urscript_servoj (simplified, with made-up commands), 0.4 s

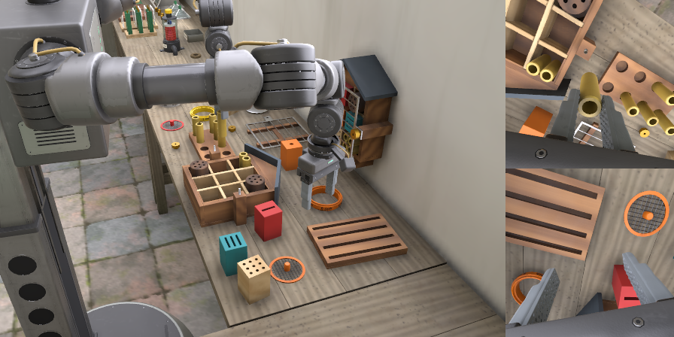R joints 97 20 -116 83 -67 9 34, 581 -197 947, 0 0 -100, -87 -49 0, 74. L joints 105 27 -113 126 -69 2 29, 422 187 1000, 0 0 -100, -38 92 0, 24. Torso joints 801. Base. Camera 230 -1014 1585, 19 82 -54, 97 -23 0
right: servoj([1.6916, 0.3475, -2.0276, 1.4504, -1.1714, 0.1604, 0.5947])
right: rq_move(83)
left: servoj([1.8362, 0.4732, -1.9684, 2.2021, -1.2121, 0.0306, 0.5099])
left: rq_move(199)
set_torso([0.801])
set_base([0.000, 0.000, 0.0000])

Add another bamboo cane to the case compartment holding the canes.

right: servoj([1.6943, 0.3469, -2.0263, 1.4527, -1.1738, 0.1617, 0.5971])
left: servoj([1.8019, 0.3056, -1.9705, 2.0388, -1.1786, 0.0530, 0.2563])
left: rq_move(255)
set_torso([0.800])
set_base([0.000, 0.000, 0.0001])
